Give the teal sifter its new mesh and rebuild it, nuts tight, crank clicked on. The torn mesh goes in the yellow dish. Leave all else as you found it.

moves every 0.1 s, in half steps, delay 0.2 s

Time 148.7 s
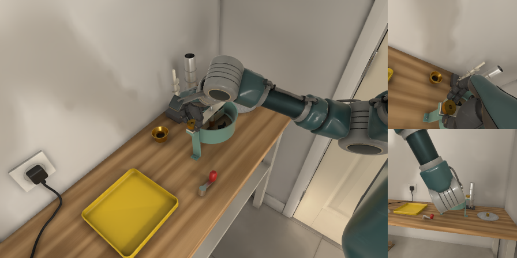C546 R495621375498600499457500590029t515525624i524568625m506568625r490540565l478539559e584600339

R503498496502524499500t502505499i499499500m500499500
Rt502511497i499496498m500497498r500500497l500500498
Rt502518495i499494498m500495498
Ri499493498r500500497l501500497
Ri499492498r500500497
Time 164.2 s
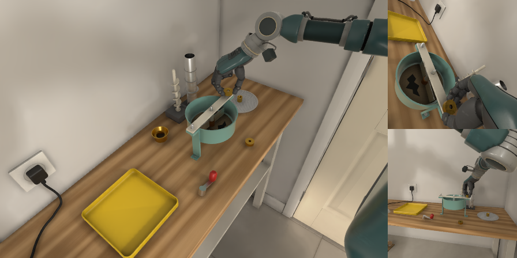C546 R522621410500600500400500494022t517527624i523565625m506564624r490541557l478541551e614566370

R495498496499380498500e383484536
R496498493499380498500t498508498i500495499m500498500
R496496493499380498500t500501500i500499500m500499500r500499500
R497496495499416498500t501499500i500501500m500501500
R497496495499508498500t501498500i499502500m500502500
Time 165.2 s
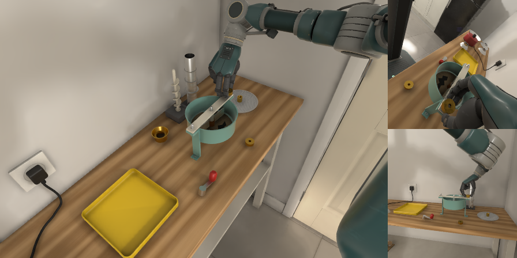C546 R522621410500600500440500420027t517525624i523568625m506566624r490541556l478542551e593564377

R499498498500602504500t500499500r500500501e581484478
R500498496500592504500m500501500l500500501e562492477
R498498492499588503500e537528463
R495498491501588502500r500500501l500499501e509570443
R497498495501592502500t499500500i500501500m500501500r500500502l501498503e485592433
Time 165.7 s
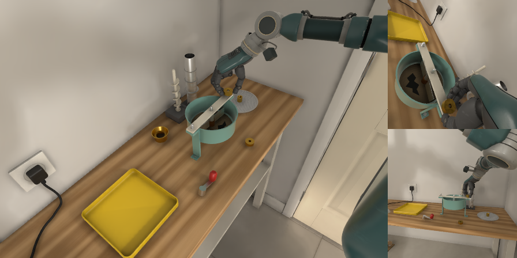C546 R522622411500600500400500508028t517525624i523568625m506567624r490541557l478542551e616564369

R500498496501600502500
R501500497502610499500t498502500i501499500m501500501r500499508l501498507
R501498497502616499500t499505500i501496500m501497501
R500498496502612499500i500496500
R499498494502574499500t501500500i500496500m500495500
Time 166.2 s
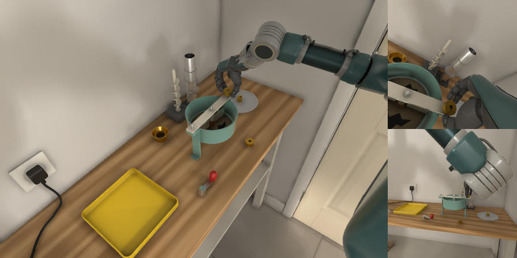C546 R523622411499600500446500584029t516524624i523568625m506568625r490541561l479539556e611584354

R497498495501530497500t501505499i499499500m500499499
Rt501510498i499497499m499496498r500500498l500501498
Rt501512497r500500497l501500497
Rt501510497m500495498r500500497l501500497
Rt500511497i499495498r500500497l501500497
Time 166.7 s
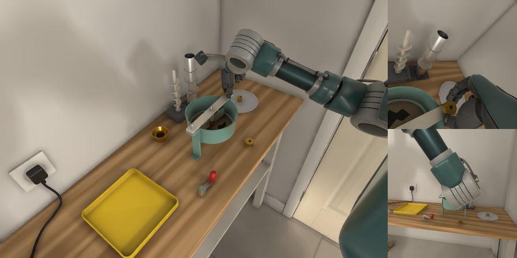C546 R523622410499600500499500600023t515527624i524565625m507566625r490540566l479539559e597594349

R500500500500476500500t500509498m500494498r500500497
R500500500500430500500t500508498i500496499r500500497l500500498
R501500497500396500500t500510497r500500497l500500498
R499500498500386500500t499512497i500496499l500500498
R500500500500390500500t499514496i499495498m500494497r500501497l500501498
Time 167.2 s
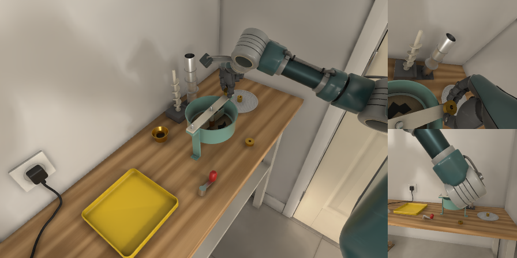C546 R523622410500600500475500597022t515527624i523564625m506565625r490540561l479539555e603591351

R498498501500400500500m500494498
R498498501500406500500t498514496i499495499l500501499e512438548
R498498501501408502500r499501499l500501499e495440550
R499500503499410503500
R499500503500408500500
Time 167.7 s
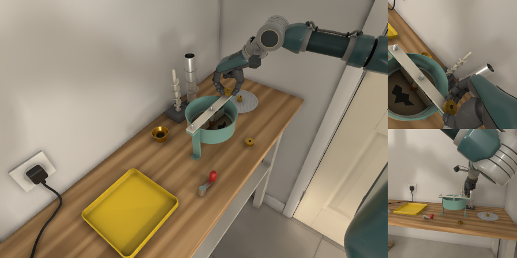C546 R523622410501600500405501532022t516528624i524564624m506565624r491541557l479540552e617572364

R497500499500396500500t497514497r500502499l500501499
R496500500499386498500
R495498498499382498500t496513497
R495498496499380498500t497509497i499496499m500496498
R497498495500378500500t499503499i500499499m500499499
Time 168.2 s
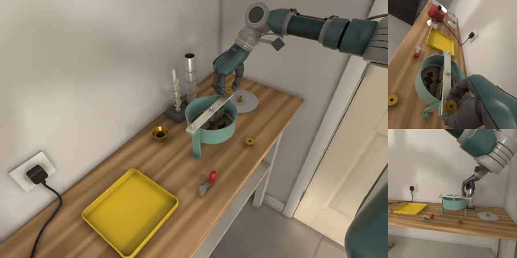C546 R522621410500600500418500442021t516528624i524564625m506565625r490543556l478542551e601568373

R497496495499402498500t500499500i500501500m500501500r500499500
R497496495499490498500t500499500i500501500e485490506
R498498496500574500500t499498500i500502500m500502500
R504500498501610502500m500502500
R504500498501618502500
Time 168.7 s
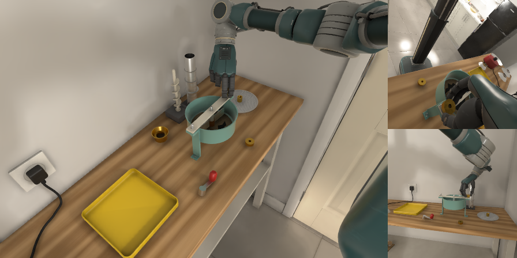C546 R521621410499600500481500402026t517526625i524567625m507566625r490542556l478542551e580563379

R499498498499620503500
R497498499500618504500
R499498498502608504500e589490472
R500498496502598504500e564506467
R496498493500594504500m500501500r500499502l500499501e531548448
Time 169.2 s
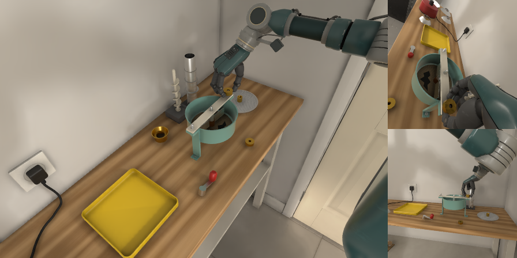C546 R522621411500600500405500470028t516525624i524568625m507568625r490542556l478542551e608568371

R497498495499594503500t500499500i500501500r500498502e507570440
R500498496500596500500r500499502l500499501
R500500496502604499500r500500502l500500501e469568449
R501500497503610501500t499503500i499499501m500498501r500500508l501498508
R501500497503616501500t499505500i499497501m500496501
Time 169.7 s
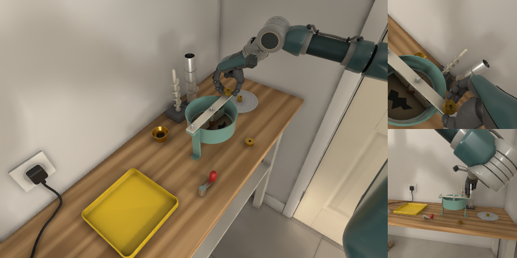C546 R523621410499600499418500557029t516525624i524568625m507569625r490540558l478541552e616578358

R501498497502610499500i500496500m500496500
R498496496501570497500t500501500i500499500m500499500
R498498496501526497500t501506499i500497499m500498499l500500499
Rt503512497i499495499m499495498r500500497l501500497
Rt503514496i499494498
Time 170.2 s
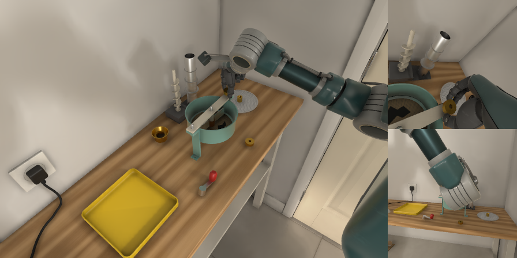C546 R524622410498600500497500600025t514526625i524566626m507566625r490540566l479539560e597594347

R499498498502492499500t502511497i499496498m500497498r500500497l501501497
R497500499499450498500t502512497i499494498m500496498r500500497l501500497
R497500499499406498500t502513497i499493499m500495499l500500498
R499498498500388500500t502515496m500495499r500500497l500500498
R497500499500386500500t501516495i499492498r500500497l500500498
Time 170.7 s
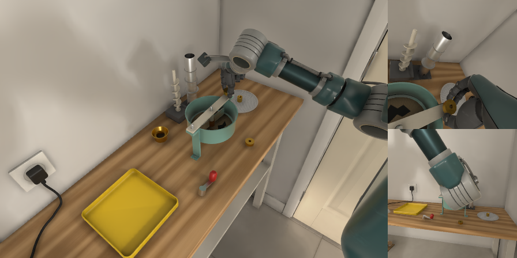C546 R524622410500600500483500599022t514528624i523565625m506564624r490540562l479539555e600593348

R496500497500394500500m500495498l500501498
R496500497501402502500r500501498
R496500497498404501500t500516496l500501499e505428558
R499500498498406501500e481444555
R500500500500406500500r499501499l500501499
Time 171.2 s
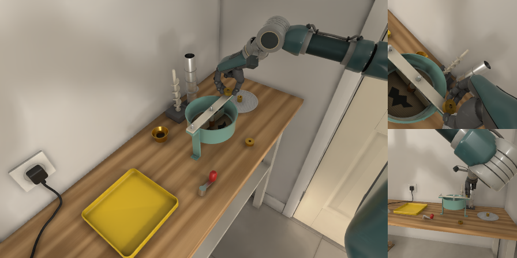C546 R523622411500600501408500538021t515528624i523564625m506563624r491540558l479540552e616575361

R498500496500396500500
R498500496499386498500
R497500495499380498500t499516496r500501499l500501499
R499498494499380498500t499512497i499493499m500496499
R501498493499380498500t500505499i500497500m500499500l501500500
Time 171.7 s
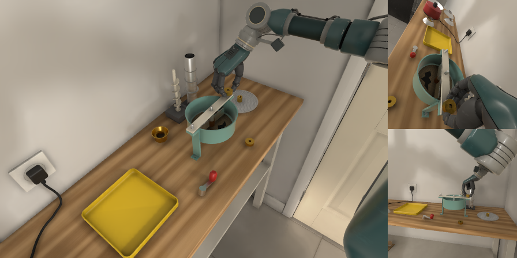C546 R522621410499600501416500446021t516528624i523565625m506563624r490542557l478541551e602568373

R501498493499390498500t500499500i500500499m500500499r500499501l500499501
R499498494499468498500t500499500i500501500m500501500
R500500496499562498500t500498500i500502500m500502500e548512493
R505500497500608500500i500502500m500503500
R505498497501618502500t501499500i500502500
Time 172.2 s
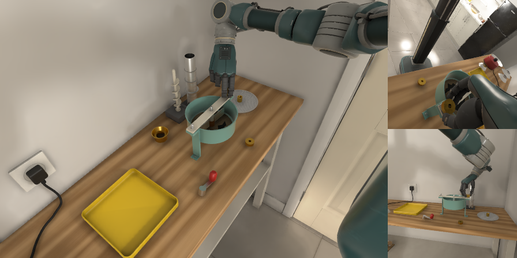C546 R521621410499600500485500401024t516526625i524567625m506564624r490541557l478541551e579564378

R501498497501620502500m500501500
R497500499499618503500
R497500499500612504500
R498498496502604504500i500499500e569506464
R496496493502596504500t500499500m500501500r500500501l501500501e537542449
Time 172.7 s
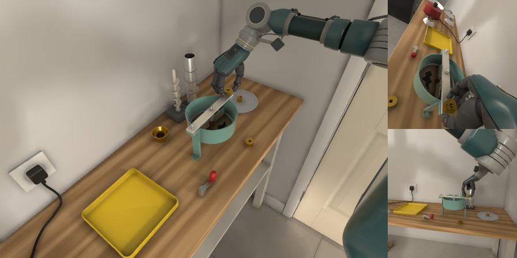C546 R523621411500600500406500466028t516525625i524569625m506567625r490541557l478541552e607568371

R497498495501594502500t499499500i500500499r500499504e508570437
R500500496501598502500i500501500m500502501l501498503
R500500496501604502500i500501500r500499504l501498503e470568446
R501498497500610500500t500503500i500499501m500499501r500500506l500499506
R501498497502614499500t500506500i500495500m500495500l500500505
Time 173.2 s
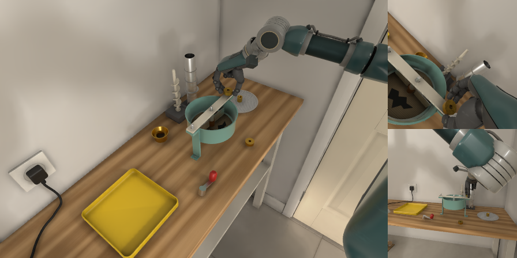C546 R523622411499600500417500556030t515524625i524569625m506568625r490540560l479540553e615579358

R501496497502612499500t500506500i500495500
R498498496502576499500t500503499i500499499m500499499
R498498496t501507498i499497499m500498498r500500499l500500499
R503498496502506499500t502513496i499495498m500494497r500500497l501500497
Rt502511497m500495498
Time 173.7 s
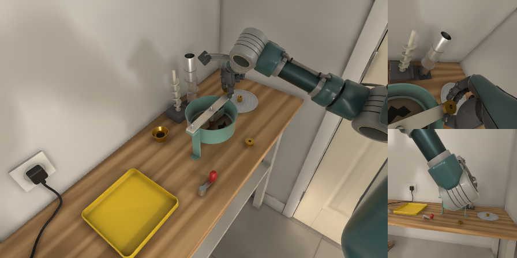C546 R523622410498600500496500600024t514527625i524566626m506566626r490540566l479539559e596595346

Rr500500497l501501497
R499498498501494497500t501512497i499493499m500495499r500500497
R499498498499456498500t501511497i499494499m500496499r500500497l500500498
R499498498499410498500t501510498i499495499r500500497l500500498
R499500498500388500500t502512497r500500497l500500498
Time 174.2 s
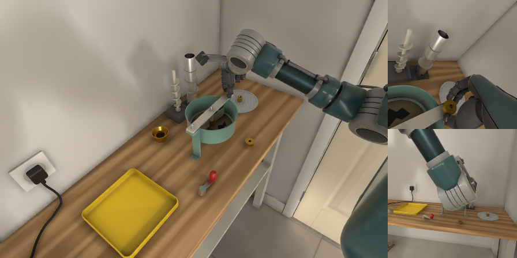C546 R524622410499600501497499600022t515528624i524566625m506565624r490540562l479540555e596595346

R499500498500386500500t501515496i499493498m500495498l500501498
R499500498500394500500r500501497l500501498
R497500499500402500500t500515496
R497500499498404501500l500501499e504438555
R499500498498404501500r499501499l500501499e484442556
